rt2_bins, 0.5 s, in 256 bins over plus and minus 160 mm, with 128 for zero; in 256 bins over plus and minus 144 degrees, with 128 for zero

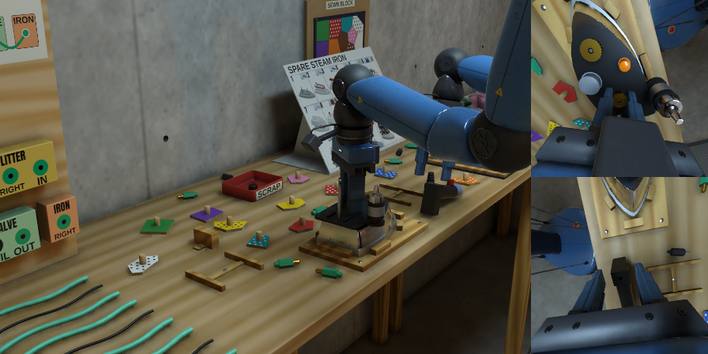R 465 -77 95, -5 26 -96, 98 17 0, 48. L 462 172 91, -1 0 -100, -90 43 0, 23. Base. Camera -308 1007 536, 73 -60 -33, -64 -77 -2

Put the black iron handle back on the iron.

0 128 128 128 128 128 128 124 128 128 128 128 128 126 219 128 128 128
